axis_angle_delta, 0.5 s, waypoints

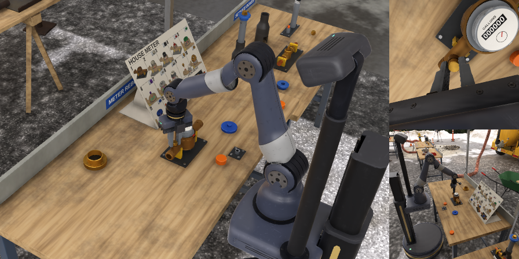R 479 -27 97, 0 0 -100, -53 -85 0, 19. Base. Camera -198 1167 1314, 34 -68 -64, -87 -49 6

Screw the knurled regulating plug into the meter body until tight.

position: 0.0 0.0 0.0; rotation: 0.00 0.00 -1.00 55.6; gripper: 0.0
base: 0.0 0.0 0.0
